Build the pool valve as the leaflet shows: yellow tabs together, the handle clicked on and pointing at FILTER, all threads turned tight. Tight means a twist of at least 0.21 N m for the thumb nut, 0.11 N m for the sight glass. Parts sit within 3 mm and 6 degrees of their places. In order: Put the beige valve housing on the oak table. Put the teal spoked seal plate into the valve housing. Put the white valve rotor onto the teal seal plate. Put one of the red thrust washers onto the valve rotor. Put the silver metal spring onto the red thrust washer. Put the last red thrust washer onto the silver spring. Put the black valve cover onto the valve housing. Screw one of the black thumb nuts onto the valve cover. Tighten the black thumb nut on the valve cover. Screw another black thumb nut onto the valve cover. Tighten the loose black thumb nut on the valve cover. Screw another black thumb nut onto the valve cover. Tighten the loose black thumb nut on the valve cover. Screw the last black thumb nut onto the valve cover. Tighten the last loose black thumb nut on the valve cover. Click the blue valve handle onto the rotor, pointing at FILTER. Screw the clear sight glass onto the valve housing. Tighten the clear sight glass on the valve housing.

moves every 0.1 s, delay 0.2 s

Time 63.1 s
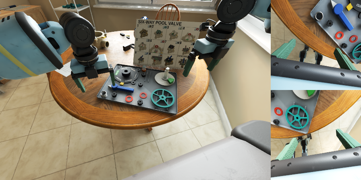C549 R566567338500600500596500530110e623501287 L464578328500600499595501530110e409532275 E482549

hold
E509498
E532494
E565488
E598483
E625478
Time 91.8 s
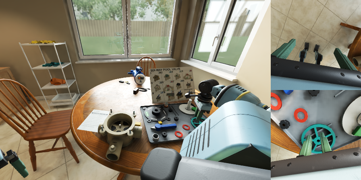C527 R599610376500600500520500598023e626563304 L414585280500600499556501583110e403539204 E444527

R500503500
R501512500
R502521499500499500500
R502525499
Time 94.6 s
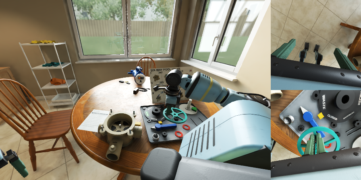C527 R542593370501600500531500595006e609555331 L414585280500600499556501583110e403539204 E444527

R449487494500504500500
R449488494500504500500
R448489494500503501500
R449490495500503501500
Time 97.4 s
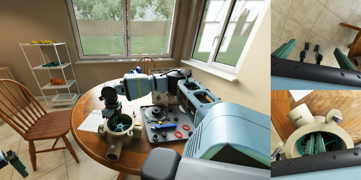C527 R474609362501600501542499591006e549540356 L414586280500600499556501583110e403539204 E444527

hold
R500501500500500500539
hold
hold
hold
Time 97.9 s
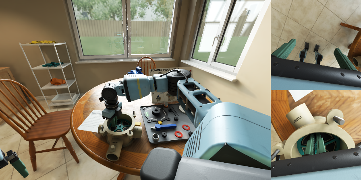C527 R474609362501600501543499591025e549540356 L414586280500600499556501583110e403539204 E444527

hold
hold
R500495500
R500483499
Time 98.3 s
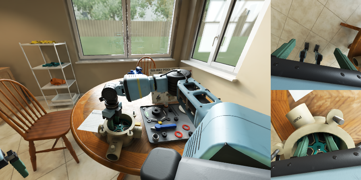C527 R474609362501600500542499591045e549540356 L414586280500600499556501583110e403539204 E444527

R500471500
R501465500
R512467505
R529471512e529497498
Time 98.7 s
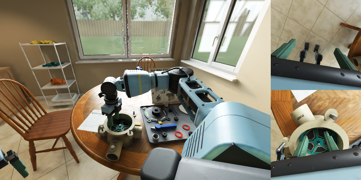C527 R475596362500600501542499591045e551536356 L414586280500600499556501583110e403539205 E444527

R543478518e541504497
R550485520e544508495
R551489522
R552494522
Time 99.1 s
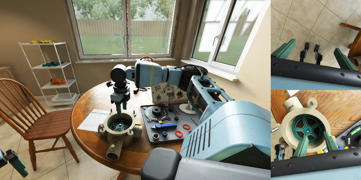C527 R493587369500600501542499591045e566536354 L414585280500600499557500582110e403539204 E444527

R552495522
R553496522
R553497522
R553498522
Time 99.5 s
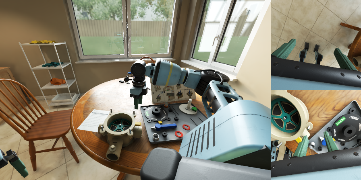C527 R513585378500600501542500591045e584541349 L414585280500600499556501583110e403539204 E444527

R552499521
R552499522500501500500
R552500522
R553501522e519509487
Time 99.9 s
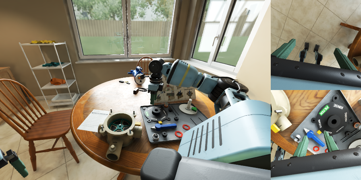C527 R539584388500600500543500590045e596548342 L414585280500600499556500583110e403539204 E444527

R552501521e516506488
R553502522
R552502522
R552503522
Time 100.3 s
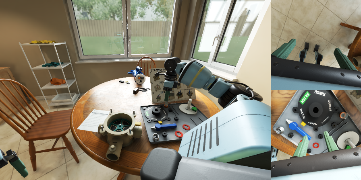C527 R559585396500600500543500590045e604551337 L414585280500600499556501583110e403539204 E444527

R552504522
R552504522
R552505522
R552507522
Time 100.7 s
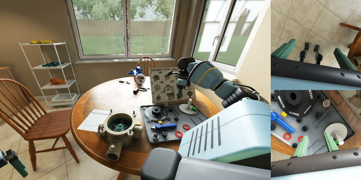C527 R582586405500600500543500590045e606553335 L414585280500600499556501583110e403539204 E444527

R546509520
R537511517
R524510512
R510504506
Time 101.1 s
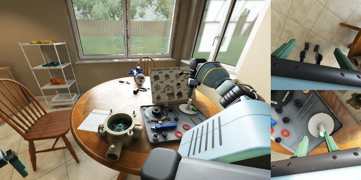C527 R603591413499600500543501590045e603551338 L414585280500600499556501583110e403539204 E444527

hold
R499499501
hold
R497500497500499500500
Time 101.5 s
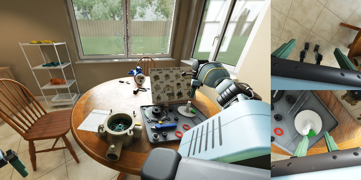C527 R605591414500600500543500590045e602550338 L414585280500600499556501583110e403539204 E444527

R492499490500497500500e511503492
R489500484500496500500
R489502483500495500500
R491503488500496500500
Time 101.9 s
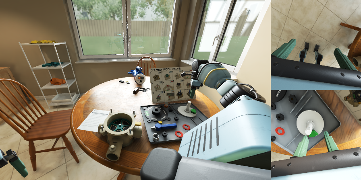C527 R602591411501600500540499592045e606552335 L414585280500600499556501583110e403539204 E444527

R495502494
hold
R500500500
hold
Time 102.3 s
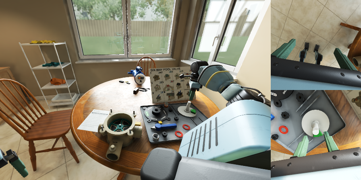C527 R599592407501600500537499593045e608554332 L414585280500600499557501583110e403539204 E444527

R500505500
R501515500
R501524499499500501500
R500526500
R500526500
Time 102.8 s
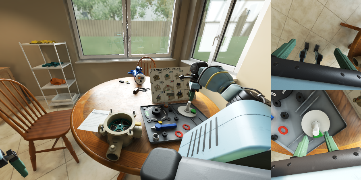C527 R599597407500600500536500593045e609555332 L414585280500600499557501583110e403539204 E444527

R500526500
R500524500
R500521500
R500515500
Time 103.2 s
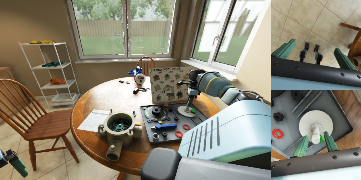C527 R599607407500600499536501593045e609557331 L414585280500600499556501583110e403539204 E444527

R500507500
hold
hold
R500500500500500500460
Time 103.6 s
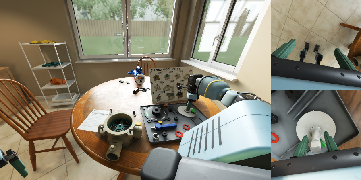C527 R599613407500600500536501593045e609558331 L414585280500600499556501583110e403539204 E444527

R500500500500500500460
R500500500500500500460
R500499500500500500471
hold
hold
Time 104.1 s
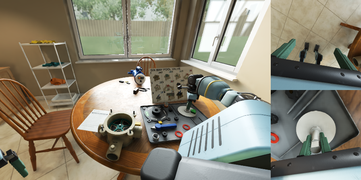C527 R599613407500600500536501593022e609558331 L414585280500600499556501583110e403539204 E444527

R500498500
R499487500
R495474498e501493501
R482467492500502500500
R469466486500505500500
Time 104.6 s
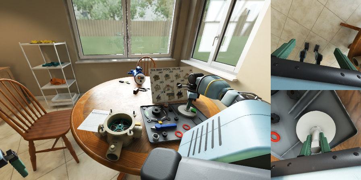C527 R598606406500600500537501593022e609557331 L414585280500600499556501583110e403539204 E444527

R460470483500508500500
R456475481500510500500
R454479480500512500500
R453480480499515500500
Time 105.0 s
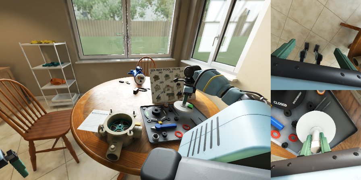C527 R583595400500600500546500589022e610557330 L414585280500600499556501583110e403539204 E444527

R452482480499517501500
R452483480500519501500
R452484479500520500500
R451485479499521500500
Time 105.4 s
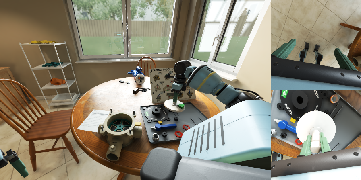C527 R563587392500600500567500574022e607556333 L414585280500600499556501583110e403539204 E444527

R450486479499522501500
R451487479500523501500
R451488479500523501500
R450488479499522500500
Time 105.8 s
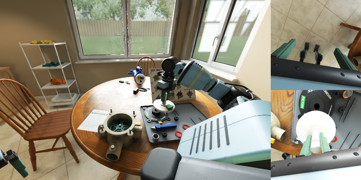C527 R539581382500600501589500545022e601551339 L414585280500600499556501583110e403539204 E444527

R450489479499521500500
R450490479500520501500
R451491479500519501500
R451492478500518501500e466482515
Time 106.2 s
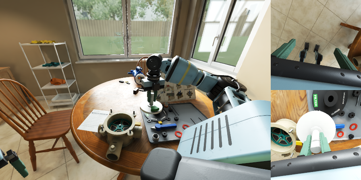C527 R521577374500600500598500519022e590543346 L414585280500600499556501583110e403539204 E444527

R450493479500516500500e464483513
R450496479500513500500e460485512
R450498479500510501500e461484509
R453502479500508501500e460487507
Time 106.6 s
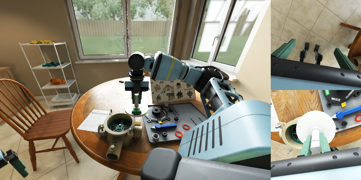C527 R499574365500600501600500495022e574535352 L414585280500600499556501583110e403539204 E444527

R464507484e469491504
R476512490500502500500
R489509496
hold
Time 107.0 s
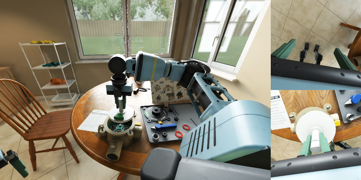C527 R483578358500600501599500487022e560531354 L414585280500600499556501583110e403539204 E444527

hold
hold
R500511499500499500500
R500522499
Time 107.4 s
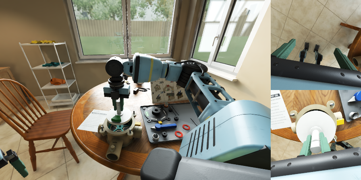C527 R482579358500600501599500487022e559531355 L414585280500600499557501583110e403539204 E444527

R500522499500499500500
R499516499
R500515499
R500515500
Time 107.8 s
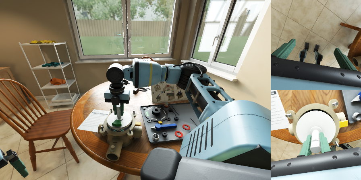C527 R482587358500600501599500489022e560533355 L414585280500600499556501583110e403539204 E444527

R500516500
R500517500
R500514500
R500509500
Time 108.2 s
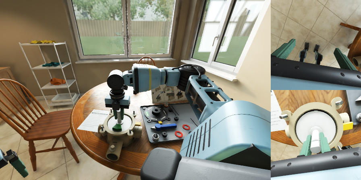C527 R482595358500600501599500489022e559535355 L414585280500600499556501583110e403539204 E444527

R500505500
hold
hold
R500501500501500501540
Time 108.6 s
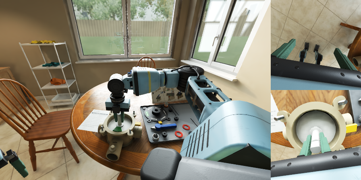C527 R482597358500600501599500489022e559536355 L414585280500600499556501583110e403539204 E444527

hold
hold
R500500500500500500500
hold
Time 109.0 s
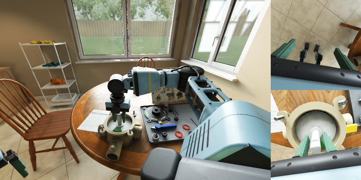C527 R482597358500600501599501489059e559536355 L414585280500600499556501583110e403539204 E444527

R500500500
R500498500
R500488500e501500500
R500476500e501496499
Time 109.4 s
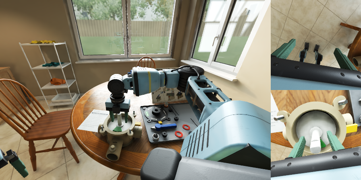C527 R482597358500600501599500489062e559536355 L414585280500600499556501583110e403539204 E444527

R501469500e501493499
R503466500
R518471500500499500500
R535480500500497500500
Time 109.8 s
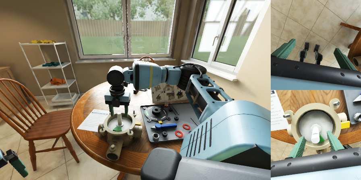C527 R483585358499600502599501489062e560533355 L414585280500600499557500583110e403539204 E444527

R548492500499495500500
R554504500499493499500
R556512501500491499500
R555515501500489500500
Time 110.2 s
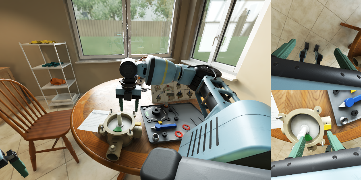C527 R504581357499600501600501498062e578537351 L414585280500600499556501583110e403539204 E444527

R555518500500488499500
R554520500500488499500
R553521500499488499500e543525468
R553522500499488499500e540523464
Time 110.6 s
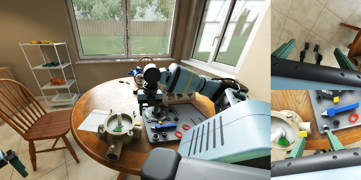C527 R528589357499600501599501515062e599550341 L414585280500600499556501583110e403539204 E444527

R553523500500488499500
R551523500500489500500
R551526501500491499500
R549528501500493499500
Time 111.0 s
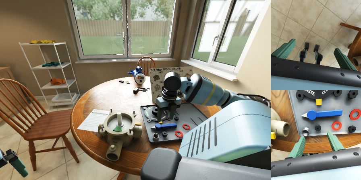C527 R551599357499600500595501532062e615559323 L414585280500600499556500583110e403539204 E444527

R539526500500496499500
R528523500
R515514500500499500500
hold
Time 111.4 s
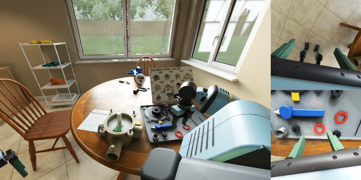C527 R566609357500600500593500537062e623565308 L414585280500600499556501583110e403539204 E444527

hold
R499500500
R499503500
R499514501
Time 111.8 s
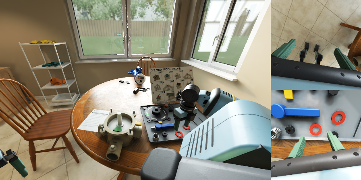C527 R566610357500600500593501537062e624565307 L414585280500600499556501583110e403539204 E444527

R499525501500500499500e500497501
R499529500e500499500
R500526500
R500516500
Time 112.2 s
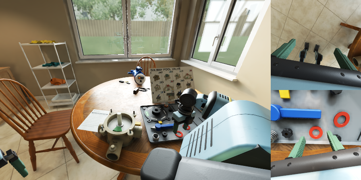C527 R566619357501600500593500537062e624565307 L414585280500600499556501583110e403539204 E444527

hold
hold
R500500500500500500460
R500500500500500500460
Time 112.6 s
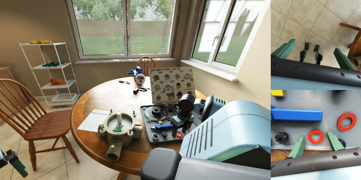C527 R566623357500600500593500537062e624566307 L414585280500600499557501583110e403539204 E444527

R500500500500500500460
R500500500500500500460
R500498500500500500490
R499486500500500500490
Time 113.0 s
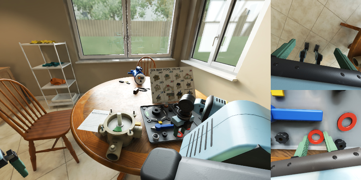C527 R566623357500600500593500537042e624566307 L414585280500600499556501583110e403539204 E444527

R495472500500500500490
R482464500
R468462500
R458464500
